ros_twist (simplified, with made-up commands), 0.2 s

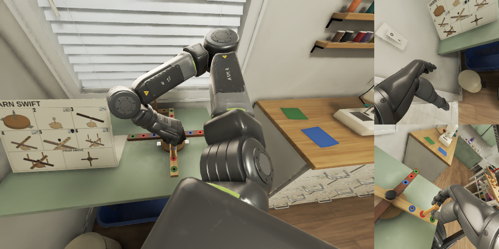R 229 -328 1005, 1 -7 -100, -83 -56 3, 11, tips 14 33 124, 24 58 125, 6 61 125, -10 42 56, -22 42 51. L 400 296 1041, 0 0 -100, -91 42 0, 96, tips 15 12 123, 21 -106 124, 4 -106 125, -13 -107 122, -28 -104 102. Base. Head -62 43. Camera 50 -74 1384, 31 -65 -69, -89 -46 4

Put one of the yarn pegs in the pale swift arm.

right_twist: {linear: {x: 0.001, y: -0.001, z: -0.006}, angular: {x: 0.00, y: 0.00, z: 0.00}}
right_gripper: {position: 0.000}
right_thumb: {thumb_x: 0.000, thumb_y: 0.000, thumb_z: 0.000}
right_index: {index_x: 0.000, index_y: 0.000, index_z: 0.000}
right_middle: {middle_x: 0.000, middle_y: 0.000, middle_z: 0.000}
right_ring: {ring_x: 0.000, ring_y: 0.000, ring_z: 0.000}
right_little: {little_x: 0.000, little_y: 0.000, little_z: 0.000}
left_twist: {linear: {x: 0.000, y: 0.000, z: 0.000}, angular: {x: 0.00, y: 0.00, z: 0.00}}
left_gripper: {position: 0.096}
left_thumb: {thumb_x: 0.000, thumb_y: 0.000, thumb_z: 0.000}
left_index: {index_x: 0.000, index_y: 0.000, index_z: 0.000}
left_middle: {middle_x: 0.000, middle_y: 0.000, middle_z: 0.000}
left_ring: {ring_x: 0.000, ring_y: 0.000, ring_z: 0.000}
left_little: {little_x: 0.000, little_y: 0.000, little_z: 0.000}
cmd_vel: {linear: {x: 0.000, y: 0.000}, angular: {z: 0.00}}
head: {pan: 0.00, tilt: 0.00}
